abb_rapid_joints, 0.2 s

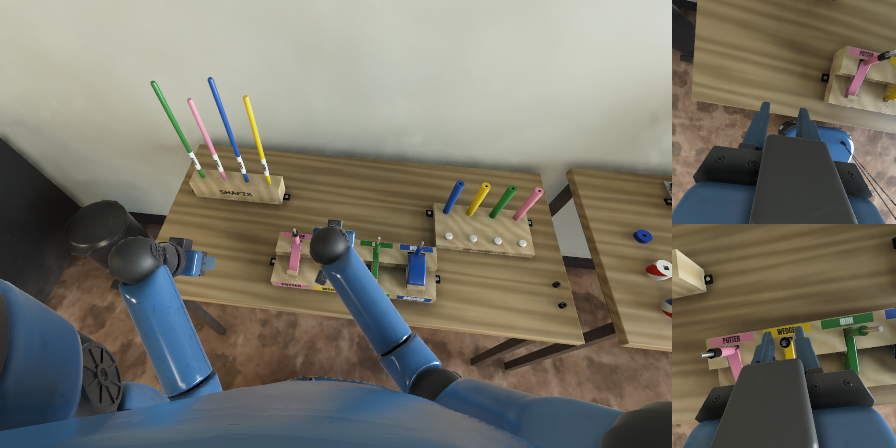R joints -41 9 93 -23 -75 41, 520 55 121, 57 0 -82, 0 -100 0, 31. L joints 33 -13 134 13 -99 -28, 378 349 189, 41 0 -91, 0 -100 0, 40. Torso joints 641. Base. Camera 98 8 872, 52 6 -85, 11 -99 0
T_ROB_R: MoveAbsJ [-40.9,9.2,93.0,-22.5,-75.5,41.2], vmax, fine, tool0;
T_ROB_R: g_MoveTo 31.0;
T_ROB_L: MoveAbsJ [32.8,-13.2,133.7,12.9,-99.4,-28.2], vmax, fine, tool0;
T_ROB_L: g_MoveTo 39.6;
Set_torso [641.4];
Set_base [0.0,0.0,0.0];

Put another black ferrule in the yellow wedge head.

T_ROB_R: g_MoveTo 31.6;
Set_base [0.1,0.0,0.0];
